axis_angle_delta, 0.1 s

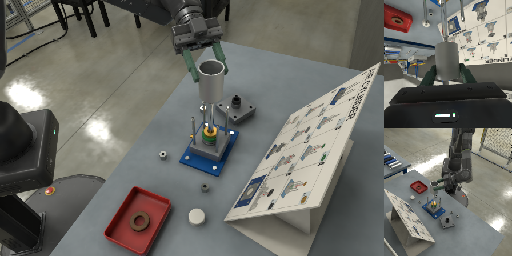R 638 -134 272, 10 -88 -46, 99 11 0, 57. Base. Camera 501 -616 660, 12 64 -76, 97 -23 -4

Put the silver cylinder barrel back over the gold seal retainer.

position: 0.0 0.0 -1.0; rotation: -0.99 -0.05 -0.12 0.1; gripper: 4.6
base: 0.0 0.0 0.0
